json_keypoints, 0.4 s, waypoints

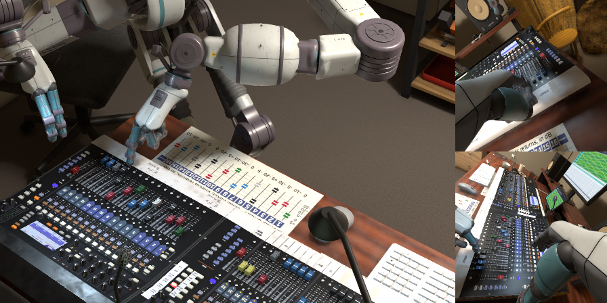R 361 -564 274, 0 0 -100, 100 0 0, 119, tips 21 -14 152, 30 130 154, 6 130 155. L 405 -332 96, 1 1 -100, -40 91 1, 0, tips 44 -96 117, 40 -136 149, 7 -50 80. Camera 1659 -816 1378, -63 34 -70, 49 87 -2
{"right": {"points": [360.9, -564.3, 394.5, 291.4, -564.3, 274.5, 430.4, -564.3, 274.5], "thumb": [21.3, -13.6, 151.9], "index": [29.9, 129.6, 153.6], "middle": [5.7, 130.3, 154.5]}, "left": {"points": [404.6, -333.0, 215.5, 401.2, -322.8, 95.6, 409.3, -341.1, 95.4], "thumb": [44.4, -95.8, 116.7], "index": [40.1, -136.4, 149.4], "middle": [7.2, -49.9, 79.8]}}

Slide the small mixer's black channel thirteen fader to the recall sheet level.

{"right": {"points": [361.0, -564.3, 394.5, 291.5, -564.3, 274.5, 430.5, -564.3, 274.5], "thumb": [21.2, -13.5, 151.9], "index": [30.0, 129.5, 153.6]}, "left": {"points": [424.7, -381.6, 217.1, 421.3, -371.3, 97.1, 429.4, -389.6, 97.0], "thumb": [44.4, -96.0, 117.1], "index": [40.1, -136.6, 149.3]}}
